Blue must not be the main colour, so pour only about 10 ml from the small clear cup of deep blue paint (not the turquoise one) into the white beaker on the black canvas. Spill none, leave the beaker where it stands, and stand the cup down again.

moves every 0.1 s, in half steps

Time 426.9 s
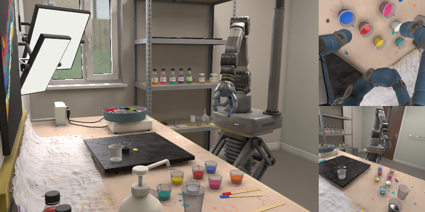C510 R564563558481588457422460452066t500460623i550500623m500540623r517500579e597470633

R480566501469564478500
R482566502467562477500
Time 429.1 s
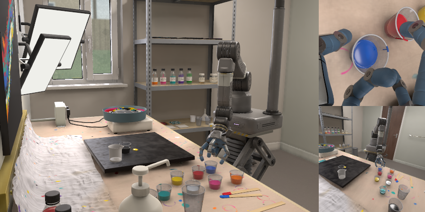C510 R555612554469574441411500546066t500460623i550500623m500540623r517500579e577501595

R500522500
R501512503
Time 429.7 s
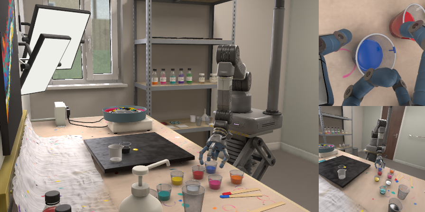C510 R555615553469574441411500546066t500460623i550500623m500540623r517500579e576504593

Rt500505501m500498501
hold
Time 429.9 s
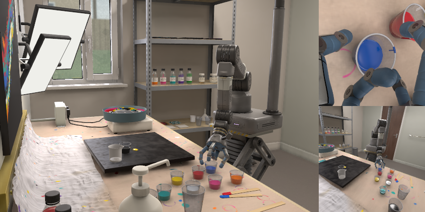C510 R555615553469574441411500546064t500462623i550500623m500539623r517500579e576504593

Rt500506500
Rt500507500m500498501
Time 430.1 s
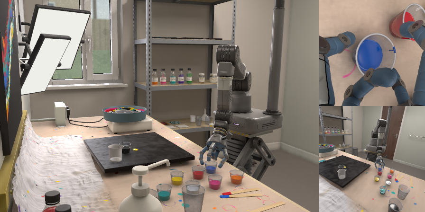C510 R555615553469574441411500546059t500466624i550500623m500538624r517500579e576504593

Rt500507500m500497501
Rt500505500
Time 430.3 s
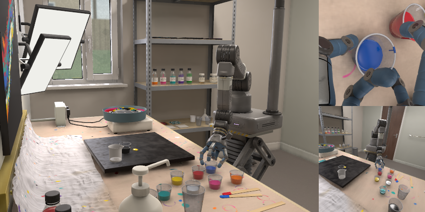C510 R555615553469574441411500546053t500470624i550500623m500537625r517500579e576504593

Rm500496500
Rm500496500
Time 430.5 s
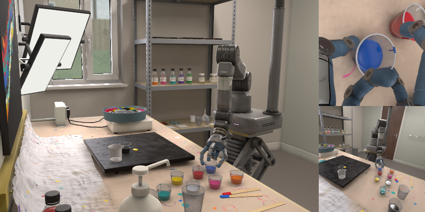C510 R555615553469574441411500546050t500471624i550500623m500535625r517500579e576504593

Rm500496500
Rm500496500
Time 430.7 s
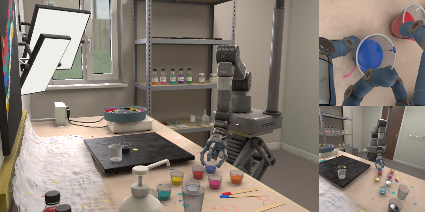C510 R555615553469574441411500546048t500471624i550500623m500533625r517500579e576504593

Rm500496500
Rm500496500
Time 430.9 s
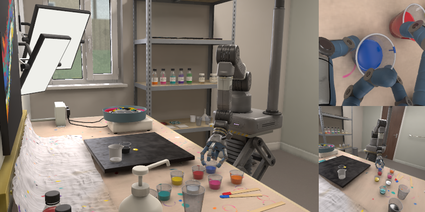C510 R555615553469574441411500546046t500471624i550500623m500531625r517500579e576504593

Rm500495500
Rm500495499
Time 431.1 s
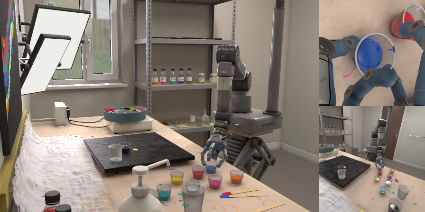C510 R555615553469574441411500546045t500471624i550500623m500530625r517500579e576504593

Rt500501499m500494499
Rt500502499
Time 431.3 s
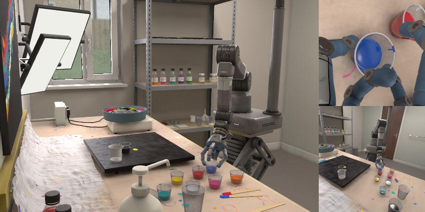C510 R555615553469574441411500546045t500470623i550500623m500528625r517500579e576504593

R501494503t500504498
R501490503t500505498
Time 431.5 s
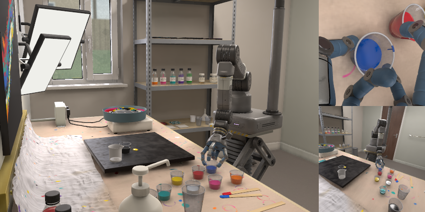C510 R555614554469574441411500546044t500471623i550500623m500528625r517500579e576504593

R499480502t500506498
R499466502
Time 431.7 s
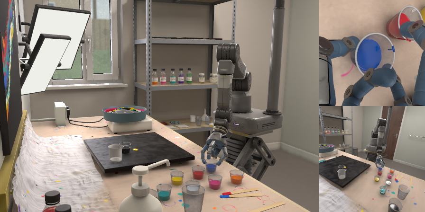C510 R555612553469574441411500546044t500472623i550500623m500529625r517500579e576502594

R493438500500502500500
R482410498500504500500
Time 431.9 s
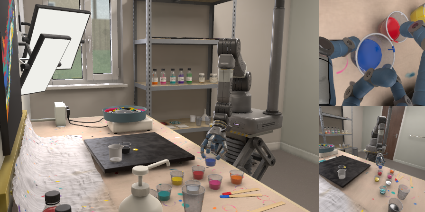C510 R554604553469574441412500547043t500472623i550500623m500529625r517500579e578497598

R460406494500508500500
R436416490500514500500
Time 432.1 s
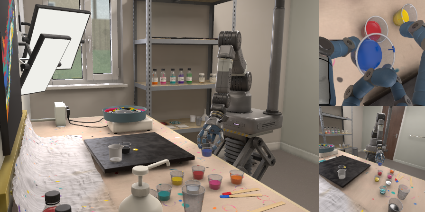C510 R549594552467574442413500550043t500472623i550500623m500529625r517500579e579489605

R416440488500518500500
R403462489500518500500
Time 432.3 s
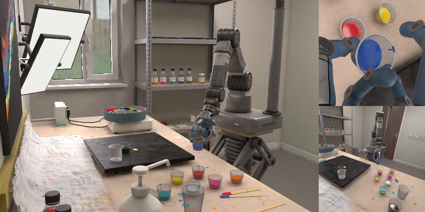C510 R539588551463575445417500556043t500472623i550500623m500529625r517500579e579486609

R395478493500518500500
R392488498500520500500
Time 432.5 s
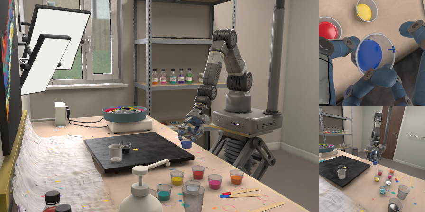C510 R526586550459575448421500562043t500472623i550500623m500529625r517500579e575487610

R392494506499520502500
R393498511499520502500
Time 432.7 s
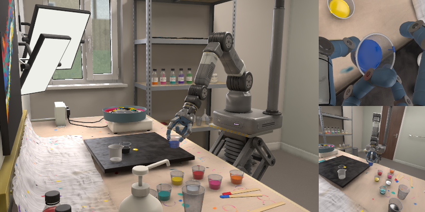C510 R514586550455575451426500567043t500472623i550500623m500529625r517500579e570490610

R394498517500520500500
R393498521499518502500
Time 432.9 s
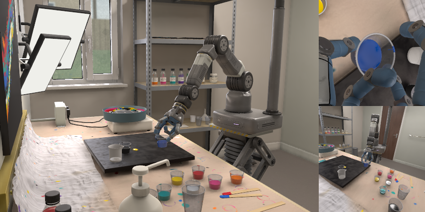C510 R502586552452575455431500573043t500472623i550500623m500529625r517500579e565493610

R394498527502514504500
R395496532507508507500
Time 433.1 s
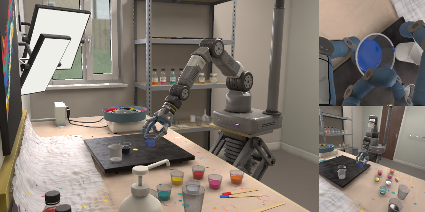C510 R491586555449575458435498576043t500472623i550500623m500529625r517500579e561497611

R396496538512500511500
R400498540517492514500
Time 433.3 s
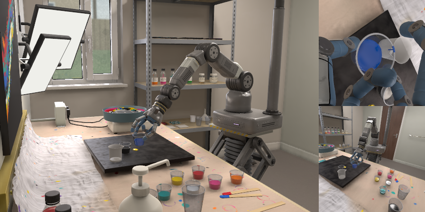C510 R479586559446575462434490575043t500472623i550500623m500529625r517500579e556502612

R408498541521486515500
R420498539523482516500
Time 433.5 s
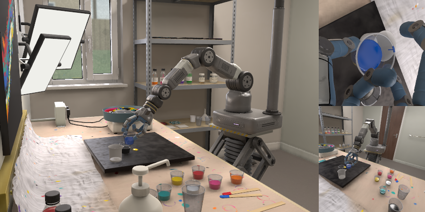C510 R469586563444575465431480569043t500472623i550500623m500529625r517500579e551507614

R432498536523480516500
R445498530521480515500
